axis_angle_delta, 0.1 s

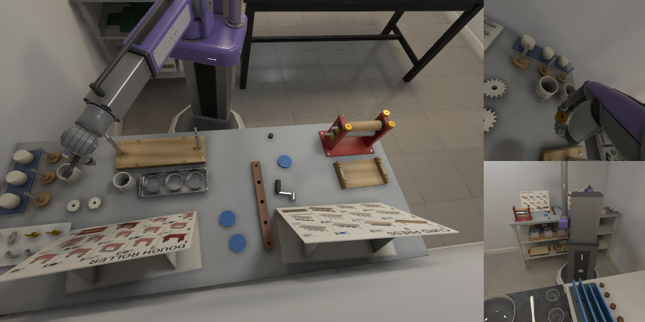R 674 -217 957, -4 5 -100, -24 -97 -4, 16, tips 14 31 122, 24 63 123, 6 62 122, -8 28 65, -17 31 57. Base. Camera 933 317 1705, -44 -1 -90, -16 98 7

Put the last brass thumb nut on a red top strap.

position: 1.6 6.3 0.9; rotation: 0.39 0.27 0.88 14.2; gripper: 0.2; thumb: 0.3 2.0 -0.8; index: -0.2 -1.1 -0.3; middle: 0.0 -0.8 -0.3; ring: 0.0 0.1 -0.2; little: 0.0 0.0 0.0
base: 0.0 0.0 0.0
